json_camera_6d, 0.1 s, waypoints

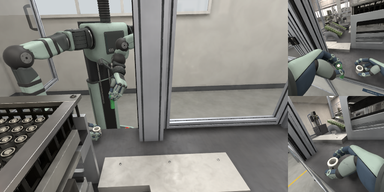R -199 150 645, 88 22 41, 30 42 -86, 45, tips 12 11 105, 20 68 105, 5 68 105, -8 34 56. L -141 6 669, -41 91 -2, -68 -29 67, 11, tips 12 -24 105, 20 -47 105, 5 -49 106, -8 -37 47. Camera 444, -2 -89 -45
{"right": {"position": [-0.199, 0.150, 0.645], "rotation": [0.361, -0.880, -0.308, 0.297, 0.421, -0.857], "gripper": 0.045, "thumb": [0.012, 0.011, 0.105], "index": [0.020, 0.068, 0.105], "middle": [0.005, 0.068, 0.105], "ring": [-0.008, 0.034, 0.056]}, "left": {"position": [-0.141, 0.006, 0.669], "rotation": [-0.608, -0.292, -0.738, -0.680, -0.289, 0.674], "gripper": 0.011, "thumb": [0.012, -0.024, 0.105], "index": [0.020, -0.047, 0.105], "middle": [0.005, -0.049, 0.106], "ring": [-0.008, -0.037, 0.047]}}

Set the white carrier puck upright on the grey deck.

{"right": {"position": [-0.208, 0.150, 0.644], "rotation": [0.361, -0.880, -0.307, 0.298, 0.421, -0.857], "gripper": 0.045, "thumb": [0.012, 0.011, 0.105], "index": [0.020, 0.067, 0.105], "middle": [0.005, 0.067, 0.105], "ring": [-0.008, 0.034, 0.055]}, "left": {"position": [-0.140, 0.005, 0.668], "rotation": [-0.607, -0.305, -0.734, -0.674, -0.291, 0.678], "gripper": 0.000, "thumb": [0.013, -0.035, 0.102], "index": [0.019, -0.042, 0.103], "middle": [0.005, -0.042, 0.103], "ring": [-0.008, -0.037, 0.047]}}
